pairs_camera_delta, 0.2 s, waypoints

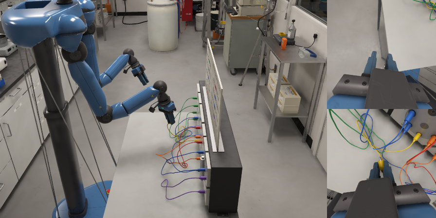R 44 70 1779, 28 82 50, 66 21 -72, 14. L -123 -183 2162, 50 82 27, -33 47 -82, 28. Base. Camera 1094, -3 -87 -49

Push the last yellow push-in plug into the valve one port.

R: position x=+27 y=-8 z=-15 rotation rx=+5.6 ry=+19.5 rz=+5.8 grip=-13 | L: position x=+0 y=+0 z=+0 | base forward=+0 left=+0 turn_left=+0.0
